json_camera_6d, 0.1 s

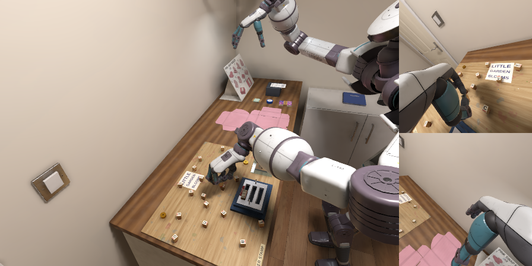R 260 -467 1136, 8 83 56, -98 -3 19, 119, tips 21 -14 152, 30 130 154, 6 130 155. L 89 210 910, 1 85 53, 92 -22 32, 4, tips 24 -40 133, 27 -72 136, 9 -55 79. Base. Camera 1644, -8 -83 -56
{"right": {"position": [0.260, -0.467, 1.136], "rotation": [-0.176, 0.561, -0.809, -0.981, -0.035, 0.190], "gripper": 0.119, "thumb": [0.021, -0.014, 0.152], "index": [0.030, 0.130, 0.154], "middle": [0.006, 0.130, 0.155]}, "left": {"position": [0.089, 0.210, 0.910], "rotation": [-0.389, -0.483, 0.785, 0.921, -0.217, 0.323], "gripper": 0.004, "thumb": [0.024, -0.040, 0.133], "index": [0.027, -0.072, 0.136], "middle": [0.009, -0.055, 0.079]}, "base": [0.000, 0.000, 0.000]}

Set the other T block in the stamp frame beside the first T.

{"right": {"position": [0.260, -0.467, 1.136], "rotation": [-0.176, 0.562, -0.808, -0.981, -0.035, 0.190], "gripper": 0.119, "thumb": [0.021, -0.014, 0.152], "index": [0.030, 0.130, 0.154], "middle": [0.006, 0.130, 0.155]}, "left": {"position": [0.142, 0.207, 0.910], "rotation": [-0.035, -0.558, 0.829, 0.999, -0.022, 0.027], "gripper": 0.000, "thumb": [0.025, -0.048, 0.130], "index": [0.029, -0.066, 0.132], "middle": [0.009, -0.055, 0.079]}, "base": [0.000, 0.000, 0.000]}
